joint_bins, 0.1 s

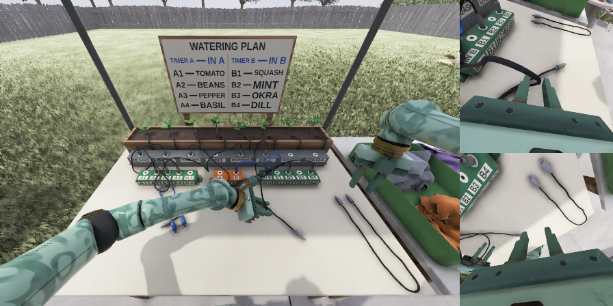R joints 89 69 -84 95 139 -120 93, 432 -403 181, -23 11 -97, -43 -90 0, 34. L joints 54 17 -77 93 77 -43 -12, 421 -132 61, 7 -81 -58, -100 -9 0, 26. Torso joints 313. Base. Head 0 43. Camera 159 0 574, 73 0 -68, 0 -100 0

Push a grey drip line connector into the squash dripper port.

128 128 128 128 128 128 128 78 128 128 128 128 128 128 128 59 128 128 128 128 128 128
